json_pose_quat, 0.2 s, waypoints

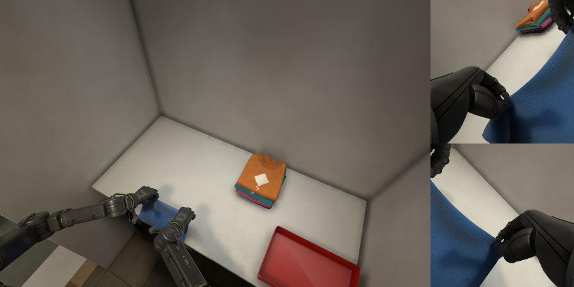R 569 -72 107, 24 4 -97, 96 13 24, 0, tips 15 37 102, 18 51 106, 3 48 105, -11 43 102, -23 45 92. L 567 98 107, 24 -4 -97, -96 17 -24, 0, tips 15 -39 101, 18 -51 105, 3 -48 104, -10 -44 102, -24 -46 92. Base. Camera 319 -370 1069, 54 31 -78, 49 -87 -1
{"right": {"position": [0.569, -0.072, 0.107], "rotation": [0.079, 0.652, 0.748, 0.093], "gripper": 0.000, "thumb": [0.015, 0.037, 0.102], "index": [0.018, 0.051, 0.106], "middle": [0.003, 0.048, 0.105], "ring": [-0.011, 0.043, 0.102], "little": [-0.023, 0.045, 0.092]}, "left": {"position": [0.567, 0.098, 0.107], "rotation": [0.079, -0.639, 0.760, -0.093], "gripper": 0.000, "thumb": [0.015, -0.039, 0.101], "index": [0.018, -0.051, 0.105], "middle": [0.003, -0.048, 0.104], "ring": [-0.010, -0.044, 0.102], "little": [-0.024, -0.046, 0.092]}, "base": [0.000, 0.000, 0.000]}

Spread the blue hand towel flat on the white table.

{"right": {"thumb": [0.016, 0.052, 0.095], "index": [0.017, 0.036, 0.100], "middle": [0.004, 0.043, 0.102]}, "left": {"position": [0.568, 0.098, 0.107], "thumb": [0.015, -0.051, 0.095], "index": [0.017, -0.038, 0.100], "middle": [0.004, -0.045, 0.103], "little": [-0.023, -0.046, 0.092]}, "base": [0.048, 0.000, 0.001]}
